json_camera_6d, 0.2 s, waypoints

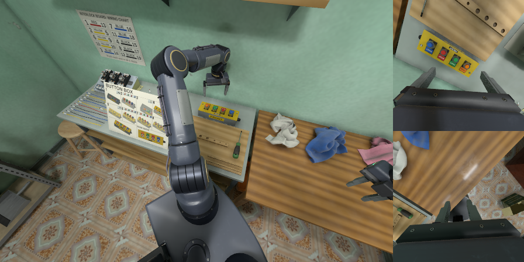R 536 197 465, 0 57 82, 44 74 -51, 39. L 107 -217 818, 0 57 82, -100 8 -6, 110. Base. Head 60 55. Camera 1532, 0 -57 -82
{"right": {"position": [0.536, 0.197, 0.465], "rotation": [0.899, -0.360, 0.248, 0.437, 0.741, -0.510], "gripper": 0.039}, "left": {"position": [0.107, -0.217, 0.818], "rotation": [0.097, 0.819, -0.565, -0.995, 0.080, -0.055], "gripper": 0.110}, "base": [0.000, 0.000, 0.000], "head": [1.043, 0.964]}

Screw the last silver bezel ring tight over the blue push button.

{"done": true}
